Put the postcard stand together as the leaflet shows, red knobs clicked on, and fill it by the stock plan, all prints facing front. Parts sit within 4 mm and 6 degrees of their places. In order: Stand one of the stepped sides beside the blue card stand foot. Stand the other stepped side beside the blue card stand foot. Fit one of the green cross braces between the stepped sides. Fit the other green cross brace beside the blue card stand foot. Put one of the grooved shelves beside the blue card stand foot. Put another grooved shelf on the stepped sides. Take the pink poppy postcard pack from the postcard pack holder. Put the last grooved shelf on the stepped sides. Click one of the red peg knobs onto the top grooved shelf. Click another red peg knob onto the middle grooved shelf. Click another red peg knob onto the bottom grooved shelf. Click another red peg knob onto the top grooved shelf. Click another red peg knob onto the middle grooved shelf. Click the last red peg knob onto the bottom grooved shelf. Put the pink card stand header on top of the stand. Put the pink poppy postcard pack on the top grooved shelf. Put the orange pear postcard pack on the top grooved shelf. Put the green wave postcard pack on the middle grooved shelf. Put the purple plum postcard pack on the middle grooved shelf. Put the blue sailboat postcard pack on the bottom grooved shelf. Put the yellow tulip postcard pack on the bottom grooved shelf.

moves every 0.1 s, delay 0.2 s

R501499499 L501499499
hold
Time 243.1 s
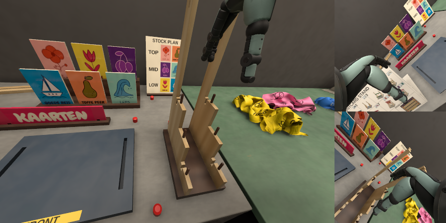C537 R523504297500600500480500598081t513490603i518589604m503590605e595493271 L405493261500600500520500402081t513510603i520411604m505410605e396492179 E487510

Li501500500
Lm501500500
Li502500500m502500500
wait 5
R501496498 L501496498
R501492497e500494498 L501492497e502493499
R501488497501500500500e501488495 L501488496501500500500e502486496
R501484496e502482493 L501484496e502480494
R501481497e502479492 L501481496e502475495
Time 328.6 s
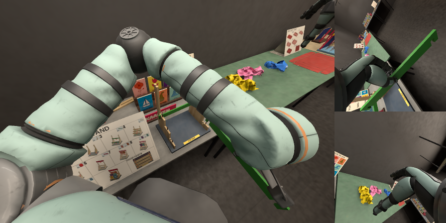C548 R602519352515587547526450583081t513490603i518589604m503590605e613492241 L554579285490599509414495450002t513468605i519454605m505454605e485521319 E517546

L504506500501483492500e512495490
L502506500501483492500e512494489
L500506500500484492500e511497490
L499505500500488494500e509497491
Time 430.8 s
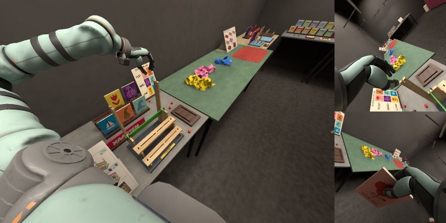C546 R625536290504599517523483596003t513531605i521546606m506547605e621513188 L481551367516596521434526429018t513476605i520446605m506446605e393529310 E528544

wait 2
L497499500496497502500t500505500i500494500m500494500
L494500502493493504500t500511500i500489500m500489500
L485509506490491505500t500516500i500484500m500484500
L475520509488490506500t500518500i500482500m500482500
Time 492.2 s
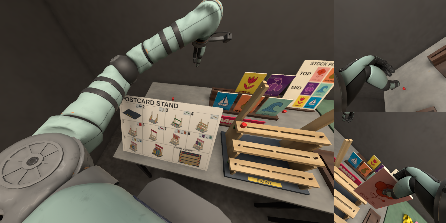C550 R621535282504599516523483596003t513531605i521546606m506547606e620518182 L532561379500600500498500400022t513478605i520443605m505443605e463544339 E528544

Le492474500
L498498499e492467499
Le494466497
Le494464494
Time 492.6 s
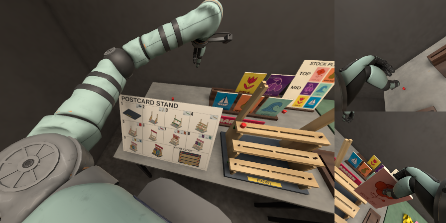C550 R621535282504599516523483596003t513531605i521546606m506547606e620518182 L532561379500600501498501400022t513478605i520443605m505443605e460534339 E528544

Le498466493
L498499499e501469491
Le503468489
Le506470488
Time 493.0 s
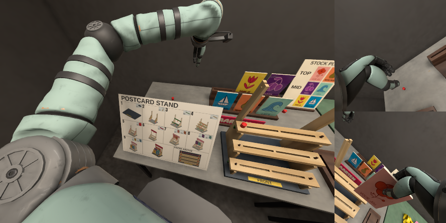C550 R621534282504599516523483596003t513531605i521546606m506547606e620518182 L532561378500600501498501400022t513478605i520443605m505443605e458519335 E528544

Le508472487
L498498500e509477488
Le506488493
hold
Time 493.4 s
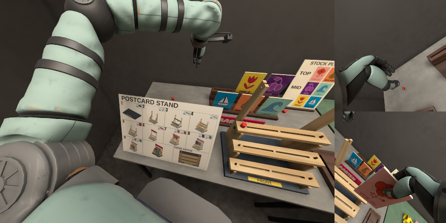C550 R621534282504599516523483596003t513531605i521546606m506547606e620518182 L532561379501600501498501400022t513478605i520443605m505443605e461506330 E528544

hold
hold
L495506500503502498500
L491515500507504495500t500504500i500496500m500496500
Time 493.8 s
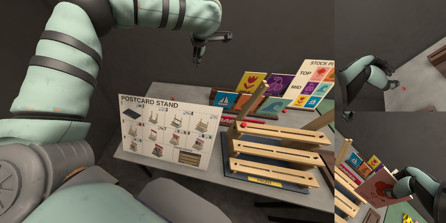C550 R621534282504599516523483596003t513531605i521546606m506547606e620518182 L532560379501600501498501400022t513478605i520443605m505443605e461505329 E528544

L487529500508505494500
L483542500507505495500
L481547501505506496500
L479547502504507497500
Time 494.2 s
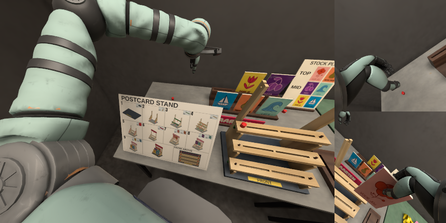C550 R621534282504599516523483596003t513531605i521546606m506547606e620518182 L527573379508599511492512401028t513481605i520440605m505440606e452510332 E528544

L475545504504508499500
L472542507503510500500e478524506
L470537515501512501500e478522504
L469532524500514503500e482520501
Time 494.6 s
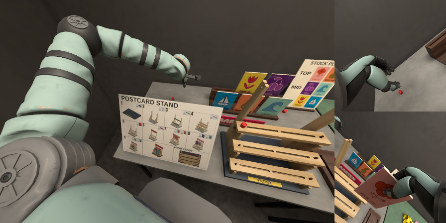C550 R621534282503599516523483596003t513531605i521546606m506547606e620518182 L517594382512598515480518404029t513481605i520439605m505440606e442521336 E528544

L474532531498514505500e495517503
L480534533495514507500
L487537529494513507500
L492537524494512506500e525524507
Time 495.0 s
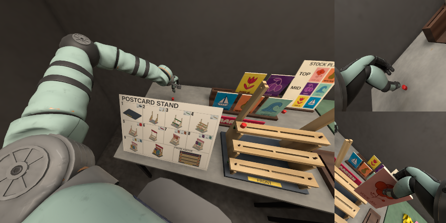C550 R621535282504599516523483596003t513531605i521546606m506547606e621518182 L506611395507599509458511410029t513481605i520439605m505440606e440529338 E528544

L497529515495509504500e519525505
L499520506497507503500e514521504
L499509501499504502500
hold
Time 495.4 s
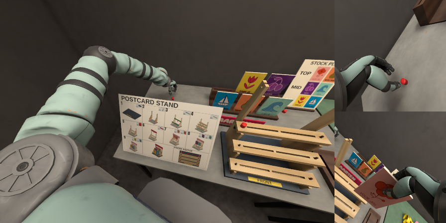C550 R621534282504599516523483596003t513531605i521546606m506547606e620518182 L503624401500600500445500417029t513481605i520439605m505440606e447538339 E528544

L500498498500500500500
hold
L500499499
hold
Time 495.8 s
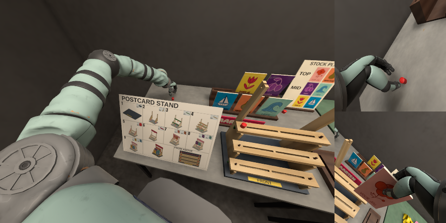C550 R621535282504599516523483596003t513531605i521546606m506547606e621518182 L504625402500600500444500417029t513481605i520439605m505440606e448539340 E528544

L499500499
L499506499
L500513499
L500516500500500500500
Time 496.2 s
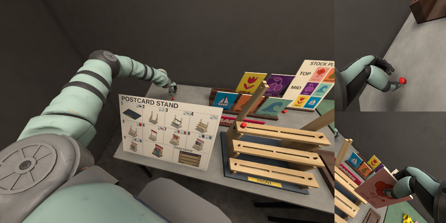C550 R621535282504599516523483596003t513531605i521546606m506547606e620518182 L504627402500600500444500417029t513481605i520439605m505440606e449540340 E528544

L500516500
L499515499
L499512498500500500500
L499507498
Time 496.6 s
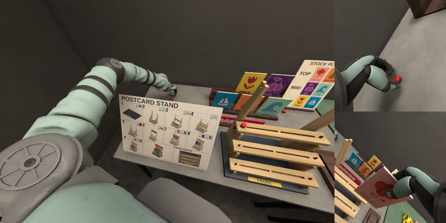C550 R621535282504599516523483596003t513531605i521546606m506547606e620518182 L504634402499600500444499417029t513481605i520439605m505440606e451546340 E528544

hold
hold
hold
Lt500493500i500505500m500506500
hold
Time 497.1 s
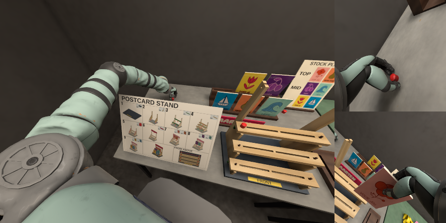C550 R621535282504599516523483596003t513531605i521546606m506547606e620518182 L504637402499600500444499417029t513481605i520439605m505440606e451548340 E528544

Lt500493500i500505500m500506500
Lt500494500i500505500m500506500
Lt500495500i500505500m500506500
Lt500495500i500505500m500506500
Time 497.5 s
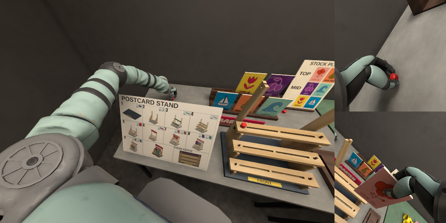C550 R621535282504599516523483596003t513531605i521546606m506547606e620518182 L504637402499600500444499417016t513474605i520445605m505446606e451548339 E528544

Lt500499500m500501500
Lt500494498i500502499m500502498
Lt501490496i499503498m500504497
Lt501488496i499504499
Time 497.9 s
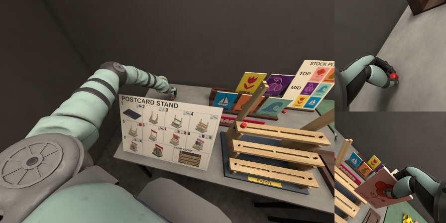C550 R621535282504599516523483596003t513531605i521546606m506547606e620518182 L504636402499600500444499417012t513473605i520448606m505449606e451548340 E528544

L499495499i499505499m500505498
L499490498
L499486498t500491497
L499482498i499505498
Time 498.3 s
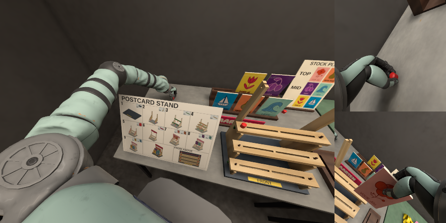C550 R621535282504599516523483596003t513531605i521546606m506547606e620518182 L504635402499600500444499417010t513471604i520447606m506449605e451547339 E528544

L499480498
L499481499e498488500
L500486498
hold
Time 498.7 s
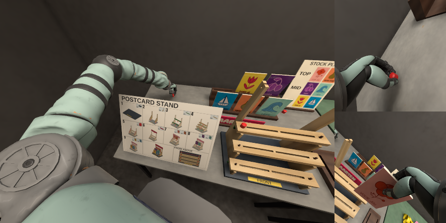C550 R621534282504599516523483596003t513531605i521546606m506547606e621518182 L504627402499600500444499417010t513471604i520448605m506449605e449541340 E528544

L499497499
hold
hold
hold
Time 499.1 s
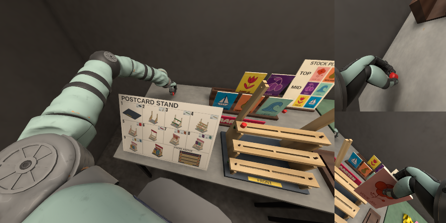C550 R621534282504599516523483596003t513531605i521546606m506547606e620518182 L504626402499600500444499417010t513471604i520448605m506449605e448540339 E528544

L502487494500504498500
L505475488500509495500
L508465481500510495500
L511458475500510495500
L514455471500509495500e484473493
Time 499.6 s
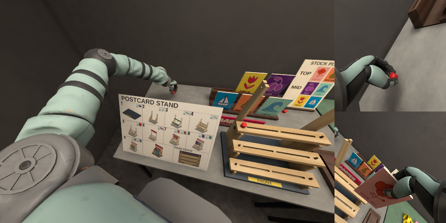C550 R621534282504599516523483596003t513531605i521546606m506547606e620518182 L506619399504600500437502422010t513471604i520448605m506449605e442535338 E528544

L515456469500508496500e488472493
L516458468500507497500
L517460466500507497500
L517461465499507497500
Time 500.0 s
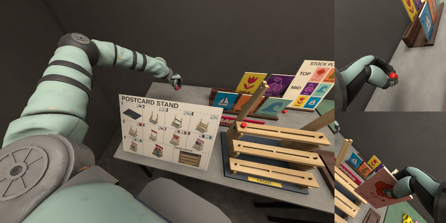C550 R621535282504599516523483596003t513531605i521546606m506547606e621518182 L513600387510600500428507431010t513471604i520448605m506449605e436523335 E528544

L517463464500507497500
L518465462500507497500
L519466461500507497500
L520468460500507498500e503481492
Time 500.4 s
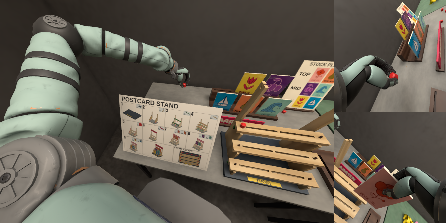C550 R621535282504599516523483596003t513531605i521546606m506547606e621518182 L521584372514599499422511439010t513471604i520448605m506449605e433514331 E528544

L521471459500507498500e507482493
L522475458500507497500e508486495
L522478457501508497500e511486495
L522482455501508497500
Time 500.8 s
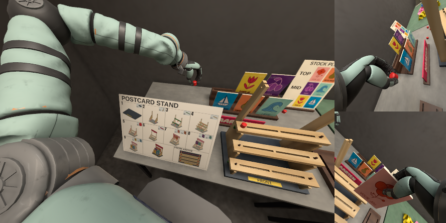C550 R621534282504599516523483596003t513531605i521546606m506547606e621518182 L530570354518598498416514448010t513471604i520448605m506449605e434506328 E528544

L523487453501508497500
L524493453501509497500
L524499453501509497500
L524506454501509497500
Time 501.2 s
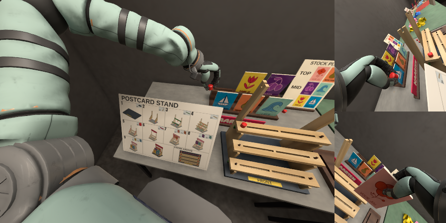C550 R621534282504599516523483596003t513531605i521546606m506547606e621518183 L541563334522598498411519459010t513471604i520448605m506449605e441501327 E528544

L523513456501510497500
L522520459501510497500
L521526462502511497500
L519533467502511497500t502491497
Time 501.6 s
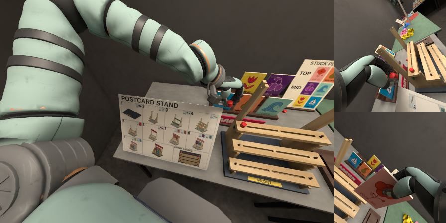C550 R621534282504599516523483596003t513531605i521546606m506547606e620518183 L552568314525597497407523472010t513471604i520448605m506449605e455506330 E528544

L516539473502511497500
L514543480502512497500e524543510
L511543488502512498500
L506537496502510498500
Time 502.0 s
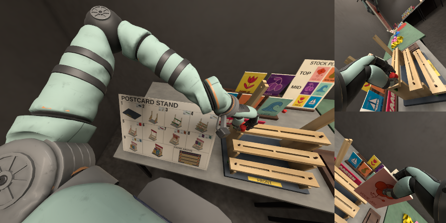C550 R621534282504599516523483596003t513531605i521546606m506547606e620518183 L561584301528596495404527489010t514471604i520448605m506449605e468522335 E528544

L501527501502507499500
L499513502501504499500t500492498m499504499
L499503501t499494499i500504499m499503499
L499499500
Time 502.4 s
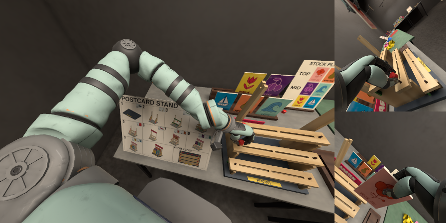C550 R621535282504599516523483596003t513531605i521546606m506547606e620518182 L564599299529596494404529503010t514471604i520448605m506449605e470534337 E528544

Lm500503499
Lt500493498
hold
hold
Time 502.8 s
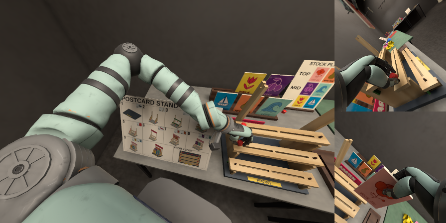C550 R621535282504599516523483596003t513531605i521546606m506547606e620518183 L564600299529595494405529503010t513472605i520448605m505450605e470535337 E528544

hold
L499499499503500502500
L500500498505499504500
L501500498506499504500
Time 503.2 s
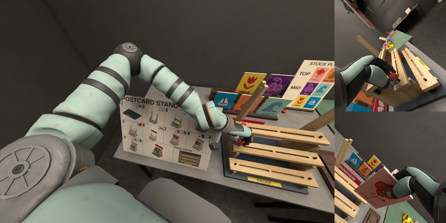C550 R621535282504599516523483596003t513531605i521546606m506547606e620518182 L564600299529596495404529503010t513472605i521448605m505449606e471533336 E528544

L501500498506499504500
L501499498506499504500
L500500498506500504500
L500500498506500504500
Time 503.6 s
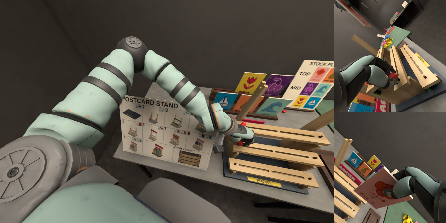C550 R621535282504599516523483596003t513531605i521546606m506547606e620518183 L565600299523597504403522504010t513472605i521448605m505449606e477529334 E528544

L500500498506499504500
L500500498506499505500
L501500498506499505500
L501499498507499504500
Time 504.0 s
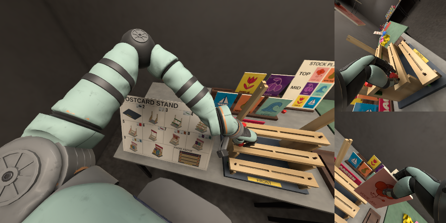C550 R621535282504599516523483596003t513531605i521546606m506547606e620518183 L565601299516598513401516505010t513472605i521448605m505449606e483524330 E528544

L500500498507499504500
L500500499506499504500e513490490
L500500499504500503500
L499501498502500502500
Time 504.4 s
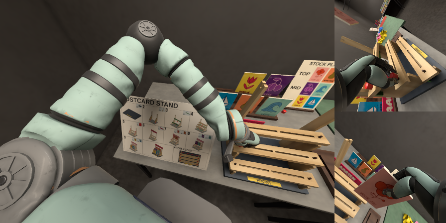C550 R621535282504599516523483596003t513531605i521546606m506547606e620518183 L566602299509597523400508505010t513472605i521448605m505449606e488519326 E528544

L499501499
L499501501
L499500502
L499499503
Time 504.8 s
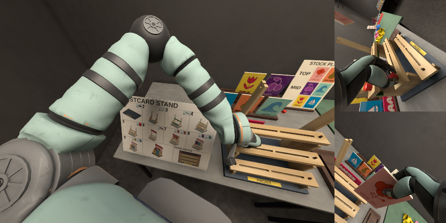C550 R620535282504599516523483596003t513531605i521546606m506547606e620518183 L566602298507597525400506505010t513472605i521448605m505449606e490519325 E528544

L499500503
L499500499
L498499497
L498499499
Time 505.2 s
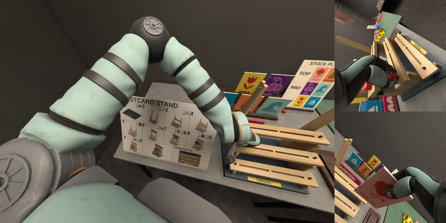C550 R621535282504599516523483596003t513531605i521546606m506547606e620518183 L566603299507597525400506505010t513471605i521448605m505449606e490519325 E528544

L499499502499500500500
L499499502493500501500
L499499502487500503500e495497503
L499500503484500503500
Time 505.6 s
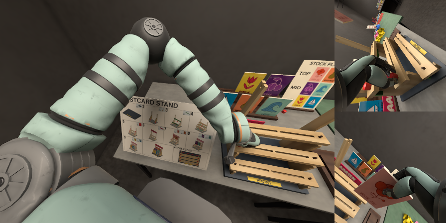C550 R620535282503599516523483596003t513531605i521546606m506547606e620518183 L566603299506597523400505505010t513471605i521448605m505449606e489520326 E528544

L499499503485500503500e498492498
L499499502491500502500
L499498500497500500500
Lt501493498i498505498
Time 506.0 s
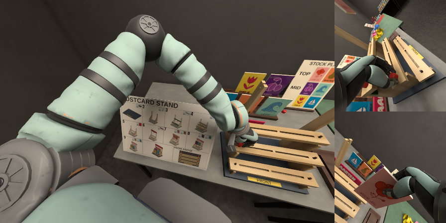C550 R621535282504599516523483596003t513531605i521546606m506547606e620518183 L566604300501600502400501504010t513471605i521448605m505449606e488517325 E528544

hold
hold
hold
L498500499t500497499i500502499m500502499
